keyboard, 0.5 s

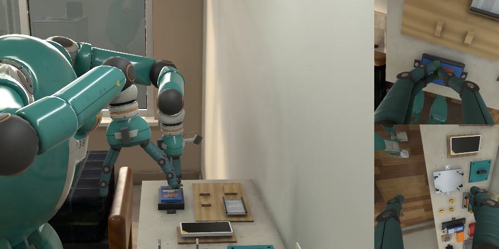R -100 405 965, 16 99 -3, 99 -16 1, 126, tips 0 -75 146, 12 74 147, -12 74 147. L -31 532 1290, 5 99 9, 24 7 -97, 3, tips 0 11 146, 12 -9 147, -12 -9 147. Camera 1391, 0 27 96, 100 -1 0

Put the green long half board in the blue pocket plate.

L> a11 w11 i1 e9 j1 x3
